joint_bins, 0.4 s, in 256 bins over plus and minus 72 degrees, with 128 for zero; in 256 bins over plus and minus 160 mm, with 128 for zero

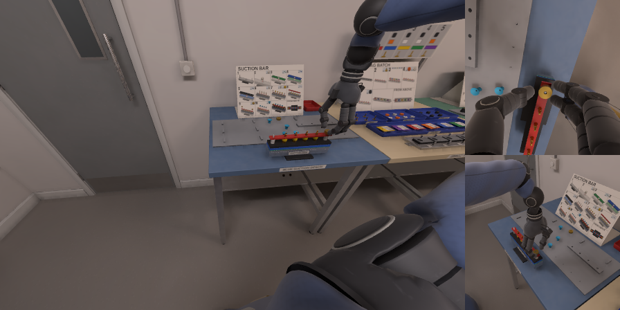R joints 15 130 -17 119 -71 33 -55, 450 -670 113, 0 0 -100, -98 21 0, 32, tips 0 -27 177, 15 29 179, -15 26 178. Torso joints 459. Base. Camera 128 -48 429, 69 -36 -63, -47 -88 0

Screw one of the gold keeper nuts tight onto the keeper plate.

128 128 128 128 128 128 128 51 128 128 128 128 128 128 128 128 128 128 128 128 128
